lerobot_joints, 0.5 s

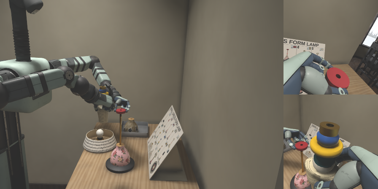R joints 102 55 91 116 46 -9 -32, 468 -71 1113, -24 55 -80, 91 41 0, 41, tips 13 10 105, 20 64 105, 5 62 105, -8 37 47. L joints 102 66 47 119 -15 4 -22, 500 122 1041, 7 -94 -34, -100 -7 1, 31, tips 13 -8 105, 13 -66 105, 5 -37 53, -8 -36 48. Torso joints 787. Base. Camera 779 -995 1457, -15 95 -27, 99 16 3
{"right_j1.pos": 102.3, "right_j2.pos": 55.3, "right_j3.pos": 91.1, "right_j4.pos": 116.1, "right_j5.pos": 46.1, "right_j6.pos": -8.7, "right_j7.pos": -31.7, "right_grip.pos": 51, "right_thumb_x.pos": 13.2, "right_thumb_y.pos": 9.7, "right_thumb_z.pos": 104.7, "right_index_x.pos": 20.0, "right_index_y.pos": 64.0, "right_index_z.pos": 104.9, "right_middle_x.pos": 5.2, "right_middle_y.pos": 62.1, "right_middle_z.pos": 105.2, "right_ring_x.pos": -8.5, "right_ring_y.pos": 36.6, "right_ring_z.pos": 47.1, "left_j1.pos": 101.9, "left_j2.pos": 65.9, "left_j3.pos": 47.1, "left_j4.pos": 118.7, "left_j5.pos": -15.0, "left_j6.pos": 3.8, "left_j7.pos": -21.9, "left_grip.pos": 39, "left_thumb_x.pos": 12.9, "left_thumb_y.pos": -7.8, "left_thumb_z.pos": 104.7, "left_index_x.pos": 13.0, "left_index_y.pos": -66.2, "left_index_z.pos": 105.2, "left_middle_x.pos": 5.4, "left_middle_y.pos": -37.3, "left_middle_z.pos": 52.7, "left_ring_x.pos": -8.3, "left_ring_y.pos": -35.9, "left_ring_z.pos": 47.6, "t1.pos": 786.7, "forward.pos": 0.0, "left.pos": 0.0, "turn_left.pos": 0.0}

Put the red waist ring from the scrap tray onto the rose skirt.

{"right_j1.pos": 102.4, "right_j2.pos": 55.3, "right_j3.pos": 91.1, "right_j4.pos": 116.0, "right_j5.pos": 46.1, "right_j6.pos": -8.8, "right_j7.pos": -31.7, "right_grip.pos": 32, "right_thumb_x.pos": 14.2, "right_thumb_y.pos": 28.7, "right_thumb_z.pos": 101.7, "right_index_x.pos": 19.2, "right_index_y.pos": 54.9, "right_index_z.pos": 103.2, "right_middle_x.pos": 5.0, "right_middle_y.pos": 53.5, "right_middle_z.pos": 102.5, "right_ring_x.pos": -8.5, "right_ring_y.pos": 36.6, "right_ring_z.pos": 47.1, "left_j1.pos": 100.3, "left_j2.pos": 65.4, "left_j3.pos": 46.6, "left_j4.pos": 117.9, "left_j5.pos": -16.8, "left_j6.pos": 3.5, "left_j7.pos": -22.9, "left_grip.pos": 20, "left_thumb_x.pos": 14.0, "left_thumb_y.pos": -26.5, "left_thumb_z.pos": 102.7, "left_index_x.pos": 15.0, "left_index_y.pos": -48.4, "left_index_z.pos": 102.1, "left_middle_x.pos": 5.4, "left_middle_y.pos": -37.3, "left_middle_z.pos": 52.6, "left_ring_x.pos": -8.2, "left_ring_y.pos": -35.1, "left_ring_z.pos": 48.2, "t1.pos": 786.8, "forward.pos": 0.1, "left.pos": 0.0, "turn_left.pos": 0.0}
